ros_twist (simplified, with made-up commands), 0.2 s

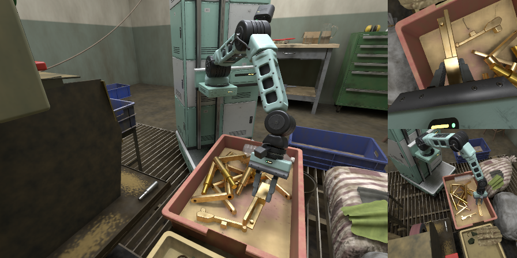R 877 -239 109, 27 -33 -91, -78 -63 -1, 32. Camera 1241 -556 538, -87 25 -42, 28 96 -1

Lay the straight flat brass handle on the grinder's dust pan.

twist: {linear: {x: -0.101, y: -0.137, z: 0.078}, angular: {x: -0.02, y: -0.15, z: -0.64}}
gripper: {position: 0.000}
